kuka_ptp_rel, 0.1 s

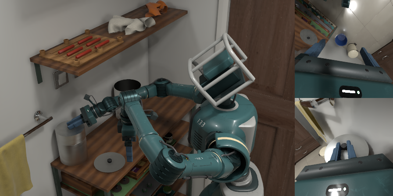R joints 74 41 -77 81 -136 24 36, 716 -166 191, 86 39 -34, 41 -91 0, 19. L joints 127 44 -96 107 -58 101 -115, 381 171 329, 0 0 -100, 0 100 0, 110. Torso joints 393. Base. Camera 224 1253 1176, 7 -86 -50, -100 -7 -2

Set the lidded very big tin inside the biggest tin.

R: PTP_REL {A1 0.50, A2 -0.11, A3 -0.03, A4 0.01, A5 0.53, A6 0.39, A7 -0.27}
R: GRIP(0.3)
